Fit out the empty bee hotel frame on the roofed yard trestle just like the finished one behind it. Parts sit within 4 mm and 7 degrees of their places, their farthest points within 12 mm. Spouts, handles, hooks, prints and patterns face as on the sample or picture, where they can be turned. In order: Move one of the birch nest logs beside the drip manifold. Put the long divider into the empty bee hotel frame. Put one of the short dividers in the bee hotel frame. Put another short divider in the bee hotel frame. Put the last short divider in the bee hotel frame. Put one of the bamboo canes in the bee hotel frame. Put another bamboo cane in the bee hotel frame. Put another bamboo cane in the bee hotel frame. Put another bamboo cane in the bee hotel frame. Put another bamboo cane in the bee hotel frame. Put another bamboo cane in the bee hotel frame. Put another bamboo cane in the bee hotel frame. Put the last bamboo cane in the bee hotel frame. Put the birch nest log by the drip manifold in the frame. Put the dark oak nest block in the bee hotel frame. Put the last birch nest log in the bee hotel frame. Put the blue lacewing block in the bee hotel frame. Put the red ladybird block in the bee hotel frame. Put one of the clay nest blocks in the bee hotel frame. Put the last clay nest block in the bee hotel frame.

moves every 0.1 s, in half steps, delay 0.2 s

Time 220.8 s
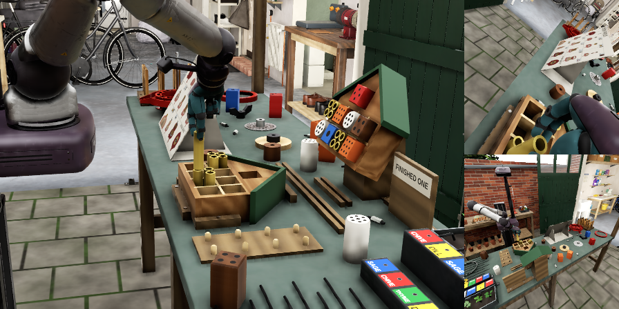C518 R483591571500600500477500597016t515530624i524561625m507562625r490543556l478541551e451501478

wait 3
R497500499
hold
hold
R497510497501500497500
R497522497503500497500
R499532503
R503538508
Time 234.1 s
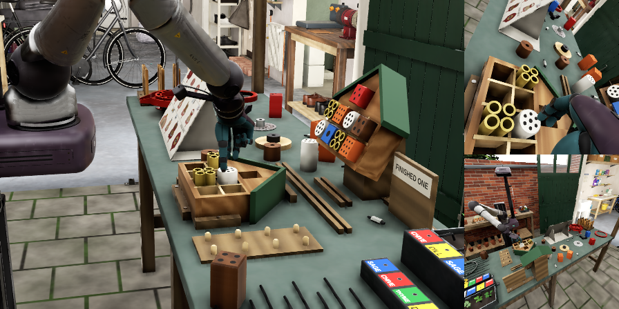C518 R499606564500600500521500598073t515503624i524590626m506590625r490540562l478539558e453502479

R499494335498504501500r500500502
R499494335498504501500r500500502
R499494335498504501500
R497494336l501499500
R498494337498504501500e435534472
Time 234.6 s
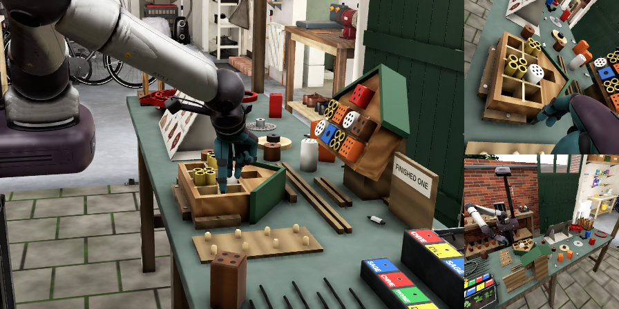C518 R500604527500600500524500597073t515503624i524590626m506590625r490540565l478540559e429510461

R498494337
R499496341498504501500
R500500356
R500508379500502500500
R499516418498502501500
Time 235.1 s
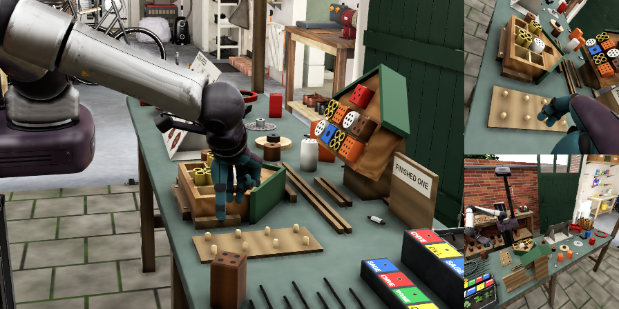C518 R500603490500600500527500596073t515503624i524590626m506590625r490540566l479539559e415517455

R498520452498502501500
R499514479
hold
hold
hold
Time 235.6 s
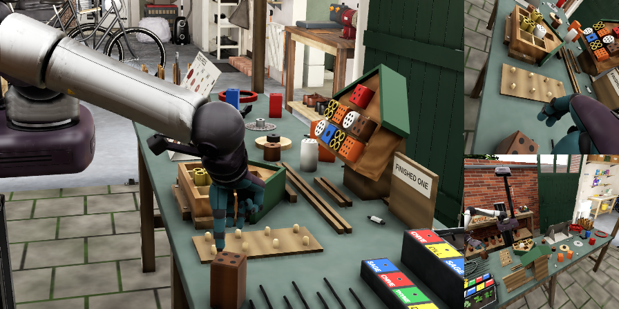C518 R500606472500600500528500596073t515503624i524590626m506590625r490540566l479539559e414522453

hold
hold
R499498504
hold
R499498504
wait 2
R499510503500502500500t500505500i500496500m500495500
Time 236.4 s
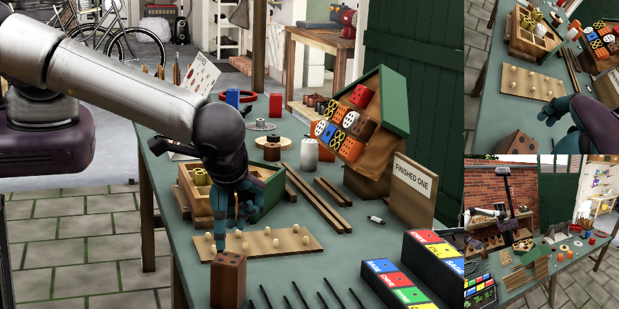C518 R500606472500600500528500596073t515503624i524590626m506590625r490540566l479539559e414522453

R499524504500504500500
R499544504500504500500t500505500m500495500
R499556504500504500500t500504500i500496500m500495500
R499554504500504500500t500504500i500496500m500495500
R499542503t500504500i500496500m500495500e504530492
R499522503t500504500i500496500m500495500
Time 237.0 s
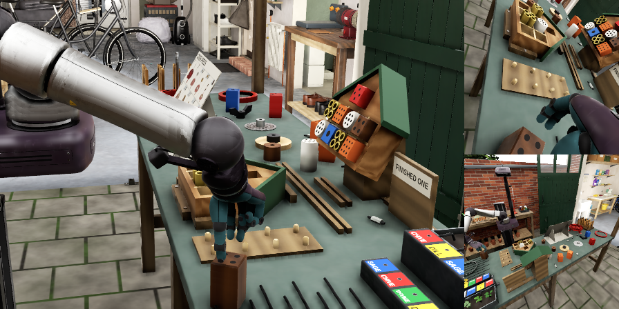C518 R500613473500600500530500595062t515508624i524586626m506584625r490540566l479539559e415525452

Rt500504500i500495500m500495500
Rt500504500i500495500m500495500
Rt500504500i500495500m500495500
Rt500504500i500494500m500498500
Rt500499500i500494500m501500500
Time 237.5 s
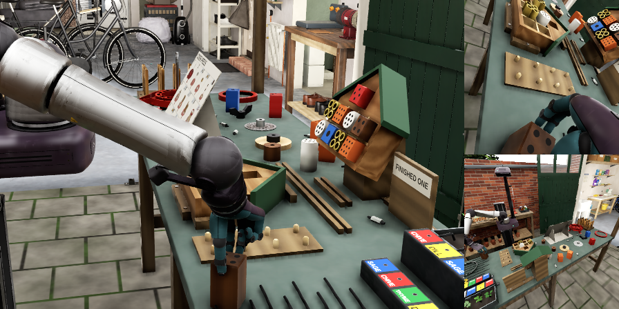C518 R500618473500600500532500595049t515514624i524579626m506577625r490540566l479539559e416529451

Rt500503499i500498499m500498499
Rt501512498i499495498m500493498r500500498l500501498
Rt502522496i499492498m500490497r500500497l500500497
Rt502523496i499490498m500490497l501500497
R499486503i499489498m500489497r500500497l501500497
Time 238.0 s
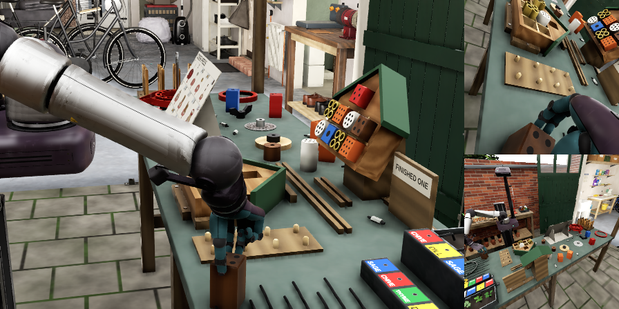C518 R500618473500600500532500595045t515515624i524575625m506575625r490540565l479539559e416529451

R499468503500498500500t501522496r500500497
R499436504500496500500l500500498
R498410513500492500500m499489497r500500497l500500498
R501394538500488500500
R500394568500484500500r500501497l500501498
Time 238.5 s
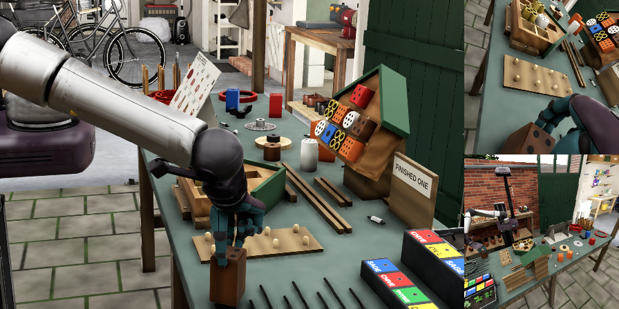C518 R500614473500600500531500595043t515516624i524575625m507574625r490540561l479539555e415527451

R501414606500480500500e512448521
R503440635500476500500
R504464656500474500500r499501499l500501499
R503480664500476500500
R502486667500476500500
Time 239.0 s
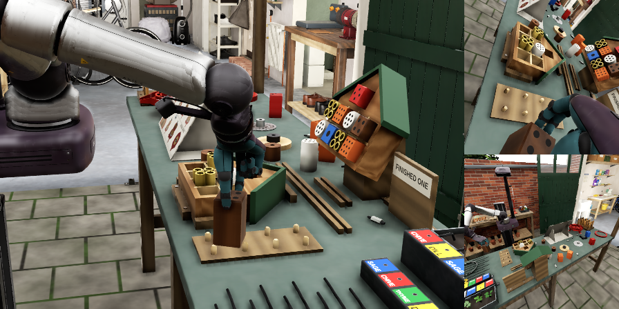C518 R501594489500600500518500598043t515516624i524575625m506574625r491541557l479540552e416514456

R502488667502476499500r500501499l500501499e575486527
R502486667502476499500e586490533
R503486666502476499500e592492540
R502488667500476500500
R502490663502476499500
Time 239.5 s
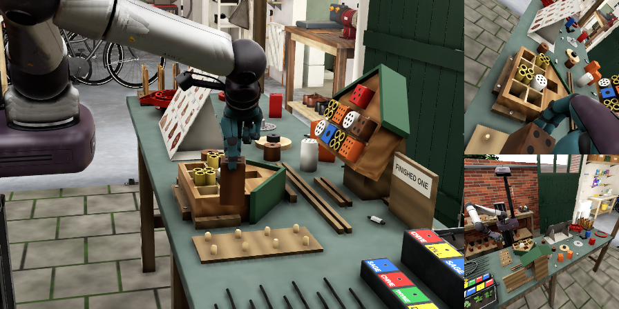C518 R502590525500600500499500600043t515516624i524575625m506574625r490542556l478542551e431509462

R501496648502476499500
R501502625502480499500
R499510587502484499500
R497516552500490500500
R497514522
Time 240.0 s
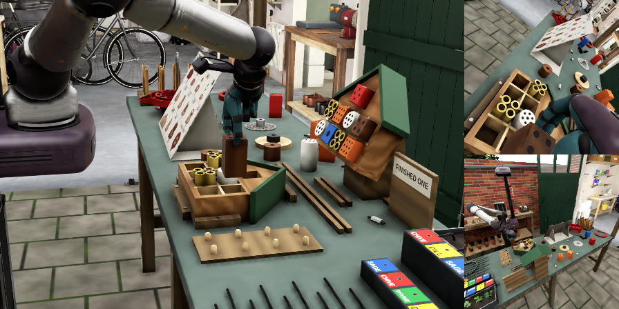C518 R503589559500600500481500598043t515516624i524575625m506574625r490542556l478542551e453507475

hold
R498500501501500497500
hold
hold
R497510499499498498500
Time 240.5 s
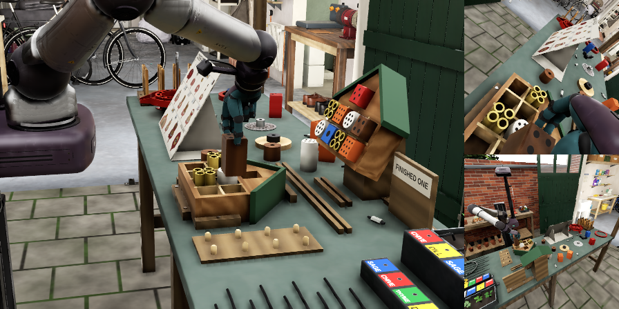C518 R503592566500600500477500597043t515516624i524575625m506574625r490542556l478542551e459508479

R497524499
R497542499499498498500
R497552499
R498554501
R498552501
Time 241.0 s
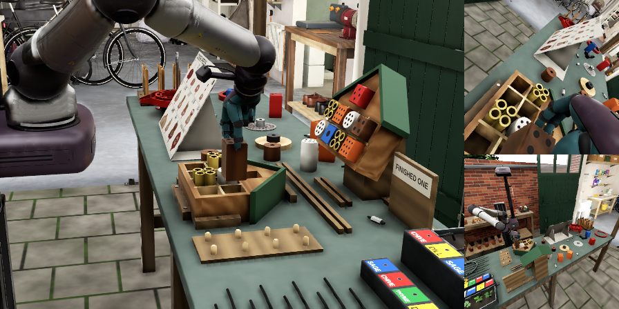C518 R503595566501600500476501597043t515516624i524575625m506574625r490542556l478542551e460510478

R496554501
R497558499
R497550499
R498536501
R498518501e508518497
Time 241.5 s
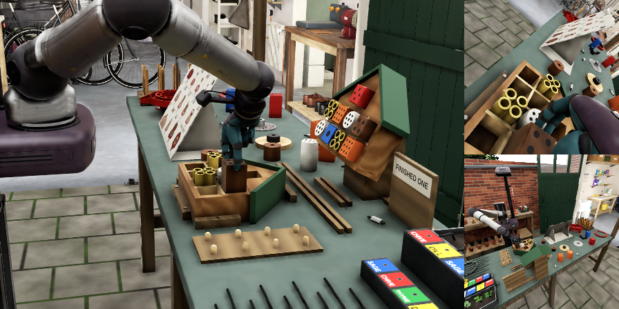C518 R502608566501600500476501597043t515516624i524575625m506574625r490542556l478542551e464516478

hold
hold
hold
hold
hold
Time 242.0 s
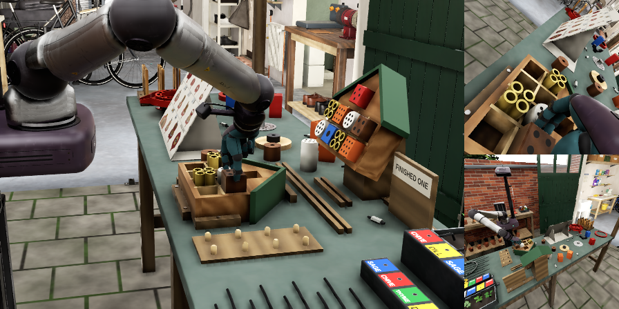C518 R503613566501600500476501597043t515516624i524575625m506574625r490542556l478542551e466520478

hold
R497498499
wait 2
R497498499t500511499i499495500m500494499
R497494499t500499500i500499500m500499500
R497486499t500498500i500502500m500502500
R498476501t500496500i500504500m500504500
R499470503500502500500t500491500i500511500m500512500r500499502l500499501
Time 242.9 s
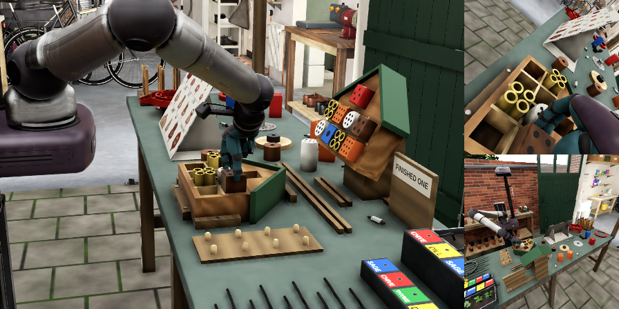C518 R502613566501600500476501597046t515515624i524575625m506575625r490542556l478542551e465520478

R498466507500506500500t500489500i500513500m500514500r500497503l501497503
R506458528500516500500i500510500r500499506l500499504
R510446554500526500500l500499503
R520436586500538500500r500500503l501499505
R525428608500548500500r500500502
